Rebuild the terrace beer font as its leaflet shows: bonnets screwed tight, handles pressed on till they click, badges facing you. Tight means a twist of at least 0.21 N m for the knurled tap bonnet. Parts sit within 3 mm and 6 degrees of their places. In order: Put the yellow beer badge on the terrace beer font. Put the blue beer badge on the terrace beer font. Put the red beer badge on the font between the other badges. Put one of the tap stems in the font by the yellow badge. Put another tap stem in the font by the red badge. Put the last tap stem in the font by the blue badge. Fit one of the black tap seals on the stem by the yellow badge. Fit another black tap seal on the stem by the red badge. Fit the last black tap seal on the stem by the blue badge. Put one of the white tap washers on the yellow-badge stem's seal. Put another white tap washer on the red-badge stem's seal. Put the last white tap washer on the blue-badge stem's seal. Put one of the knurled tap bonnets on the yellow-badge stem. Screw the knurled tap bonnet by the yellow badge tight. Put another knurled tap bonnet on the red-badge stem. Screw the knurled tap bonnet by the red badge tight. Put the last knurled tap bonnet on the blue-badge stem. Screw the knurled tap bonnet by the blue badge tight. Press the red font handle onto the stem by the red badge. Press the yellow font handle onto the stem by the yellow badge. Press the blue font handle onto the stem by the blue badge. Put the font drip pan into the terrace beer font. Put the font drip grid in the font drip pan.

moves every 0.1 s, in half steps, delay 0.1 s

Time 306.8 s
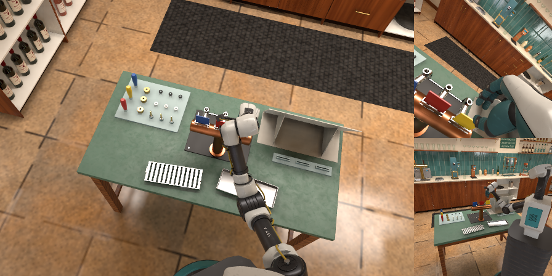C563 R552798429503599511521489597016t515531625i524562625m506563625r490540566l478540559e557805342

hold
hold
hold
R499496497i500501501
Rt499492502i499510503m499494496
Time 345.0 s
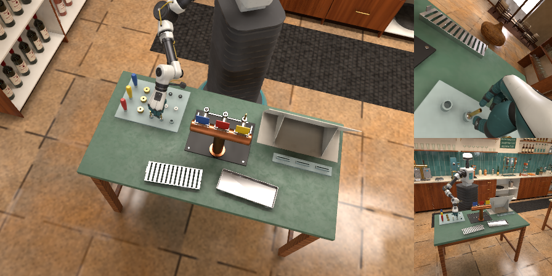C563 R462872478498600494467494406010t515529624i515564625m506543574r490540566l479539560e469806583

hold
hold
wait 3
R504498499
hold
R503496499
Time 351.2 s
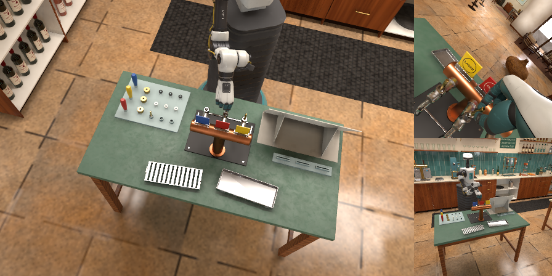C563 R539817456500600494501494400000t516537624i516555624m506545563r490543556l478541551e533821543

R501500503502500501500
R501502503504500501500
R501506503
R501506503
R501508504
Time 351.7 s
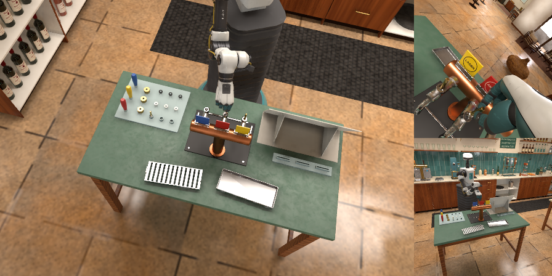C563 R539818456500600496501496400000t517538624i516556625m506545563r490543556l478541551e534821543

R501508503
R501508503t500509497
R503508503
R503508503
R501506503
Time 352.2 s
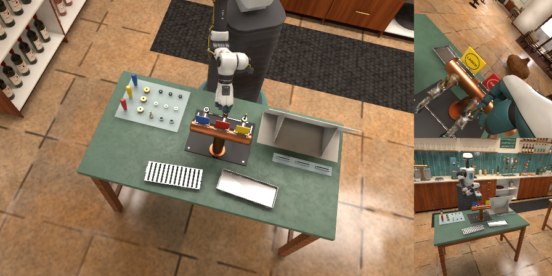C563 R539821456500600496501496400000t516538624i516556625m506545563r490543556l478541551e533823544

R501502503
hold
hold
Rt500508498i501492498
Rt500504499i500497499
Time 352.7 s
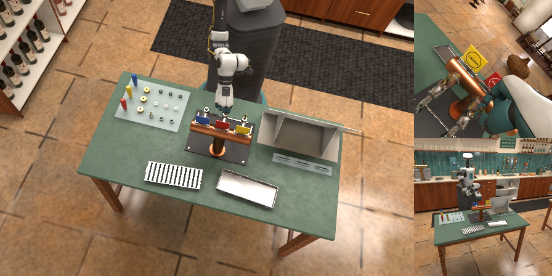C563 R539822456500600496501496400000t516538624i516556625m506545563r490543556l478541551e533823545

Rt500499500i500501500
Rt501497500i500502500
Rt500495500i499504500
Rt500496500
Rt500496500i500504500m500500502r500499502l500499501
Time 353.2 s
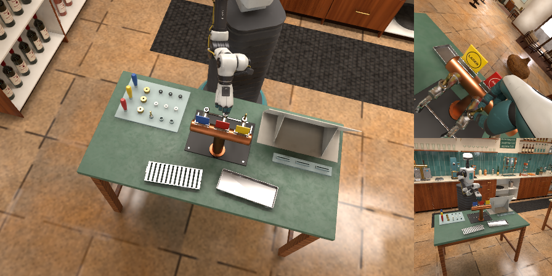C563 R539822456500600496501496400003t516534624i516559625m506545563r490543556l478541551e533823545

Rt500497500i500503500m500499505r500498504l500499503
Rt499498500i499503500m500499504
Rt499498500i499502500m500499507r500499506l501499506
Rm500500504r500499505l500500504
R501486503i500501500m500501504r500500504l500500503
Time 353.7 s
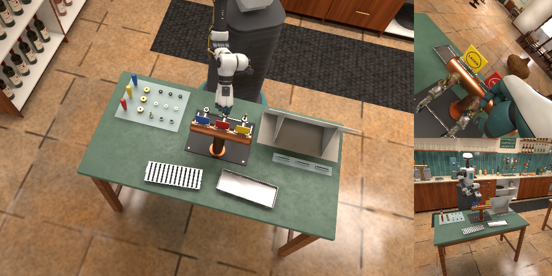C563 R539822456500600496501496400008t515530624i515564625m506543569r490541561l478540556e533823545

R501468503m500500502r500500502l500500502
R497446503500504500500m500500502r500500502
R490430503500508500500m500500502
R466432505500514500500m500500502r500500502l501500501
R436450508499518502500r500500501
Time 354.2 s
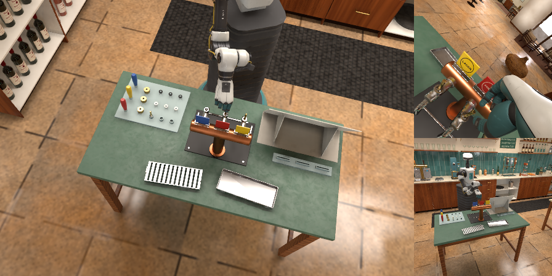C563 R537811456500600496497496400010t515529624i515565625m507544573r490540565l478540559e532818539

R412480510497520501500
R399506510497522501500l500499501
R399530512499522502500
R402540513497522501500
R407546517497520501500
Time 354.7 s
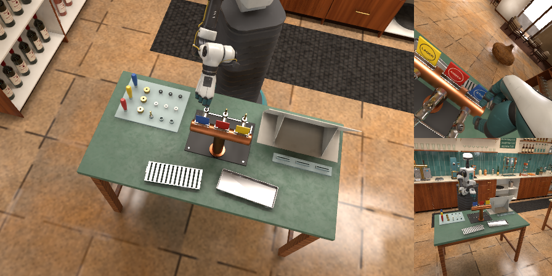C563 R513812458498600495478495402010t515529624i515565625m507543574r490540566l479539560e506817545

R409552519497520501500
R411556520499520502500
R412558521500520500500
R416558524498518499500
R414560528498518499500
